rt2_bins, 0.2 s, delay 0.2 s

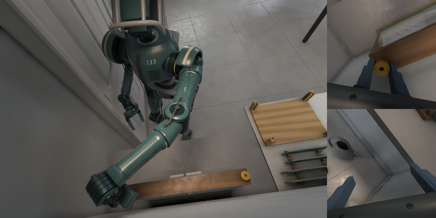R 293 -73 46, 42 60 -68, 83 5 56, 110. L 624 238 437, 0 0 -100, 7 100 0, 29. Base. Camera 539 448 1076, -36 -35 -87, -47 87 -16

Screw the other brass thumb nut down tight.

0 128 128 128 128 128 128 0 128 129 128 128 129 169 152 128 128 128
